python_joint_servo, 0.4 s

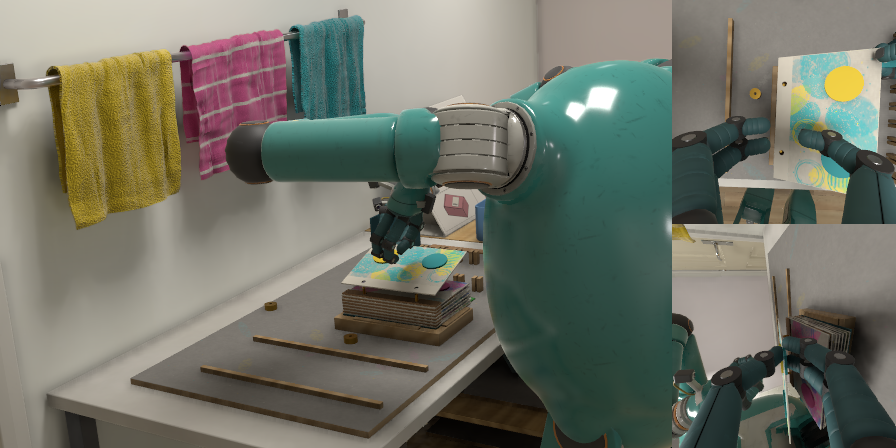R joints 90 38 -105 68 5 59 -113, 463 43 135, -33 87 -37, 11 -35 -93, 0, tips 0 -7 144, 12 6 146, -12 7 146. L joints 84 50 -72 139 -110 100 34, 334 125 151, 31 12 -94, 34 -94 -1, 27, tips 0 23 130, 12 -21 131, -12 -21 131. Torso joints 484. Base. Camera -927 1153 655, 78 -57 -26, -60 -80 -7
right.servo_j([1.567, 0.658, -1.829, 1.181, 0.081, 1.029, -1.976])
right.gripper.move(0.000)
right.move_thumb(0.000, -0.007, 0.144)
right.move_index(0.012, 0.006, 0.146)
right.move_middle(-0.012, 0.007, 0.146)
left.servo_j([1.466, 0.880, -1.264, 2.420, -1.926, 1.752, 0.594])
left.gripper.move(0.027)
left.move_thumb(0.000, 0.023, 0.130)
left.move_index(0.012, -0.021, 0.131)
left.move_middle(-0.012, -0.021, 0.131)
torso.move(0.484)
base.move(0.000, 0.000, 0.000)

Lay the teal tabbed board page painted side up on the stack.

right.servo_j([1.545, 0.642, -1.825, 1.157, 0.074, 1.034, -1.987])
right.move_thumb(0.000, 0.016, 0.131)
right.move_index(0.012, -0.011, 0.137)
right.move_middle(-0.012, -0.012, 0.136)
